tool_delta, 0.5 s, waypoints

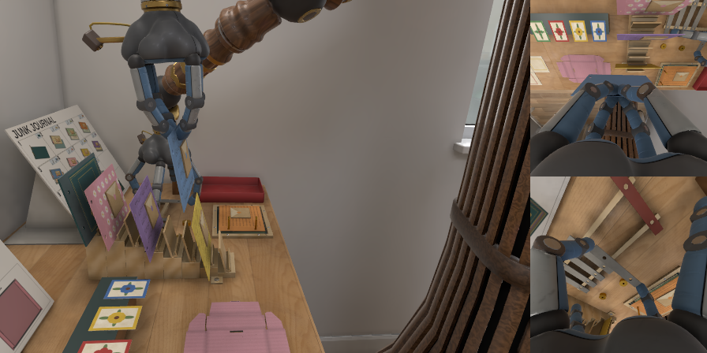R -248 374 927, -1 100 0, 100 1 7, 117, tips 0 -69 179, 140 0 163, 0 68 179, -140 0 163. L -141 119 604, 10 99 1, -78 7 62, 1, tips 0 9 178, 10 0 178, 0 -12 177, -10 -1 178. Base. Camera 434, 2 30 95, 100 -6 0

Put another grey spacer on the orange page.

R486613483499500500485t500502500i500500500m500497500r500500500 L500501500499501500499t500477484i470502478m504527480r528503480 B500500500
